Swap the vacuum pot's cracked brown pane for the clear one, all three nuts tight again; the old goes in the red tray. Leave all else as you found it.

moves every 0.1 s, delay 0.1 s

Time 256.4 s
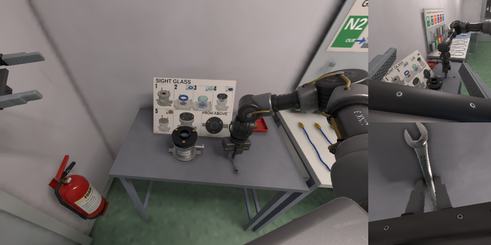C543 R557662361499600500600501507030e605559343 L418543338594496533532535412110e357582262

hold
hold
hold
hold
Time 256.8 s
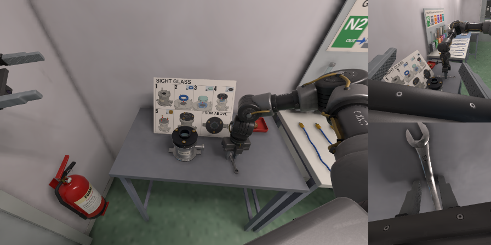C543 R557662361499600500600501507030e605559343 L418543338594496533532535412110e357582262

R504493501501500500503
R504481502503500500512
R501465507508501500500
R500455511513502500513
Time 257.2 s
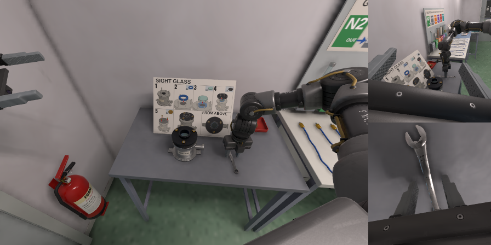C543 R557656362499600504600501507042e607555341 L418543338594496533532535412110e356582261

R499451518516503500500
R499451524518503501505e511475491
R500455529517503501500
R501460530515503501500
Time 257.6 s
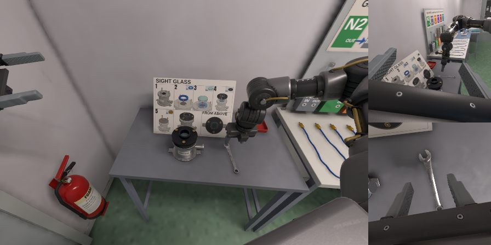C543 R557637371499596527600501503060e612547338 L418543338594496533532535412110e357582262

R500469525511502500500
R499478519507501500500
R499490510503500500500
R500496504
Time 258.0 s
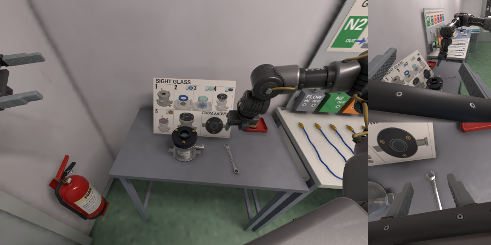C543 R557628379499593538600501501060e613543337 L418543338594496533532535412110e357582262

hold
hold
hold
hold
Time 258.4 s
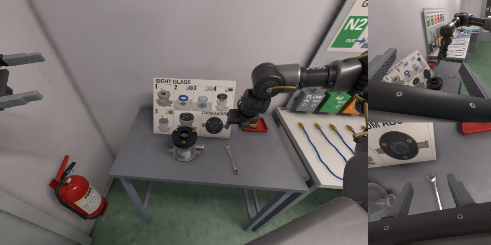C543 R557627379499593538600501501060e613543337 L418543338594496533532535412110e356582262

hold
hold
hold
hold
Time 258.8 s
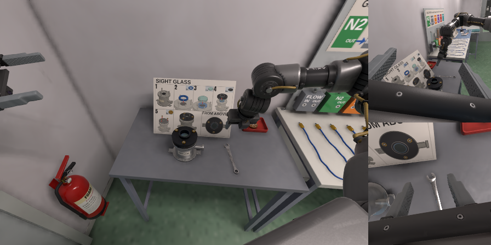C543 R557628379499593538600501501060e613543337 L418543338594496533532535412110e356582262

hold
hold
hold
hold
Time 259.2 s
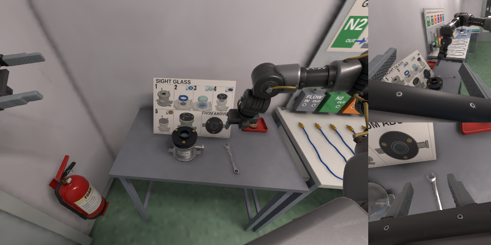C543 R557628379499593538600501501060e613543337 L418543338594496533532535412110e356582262

done
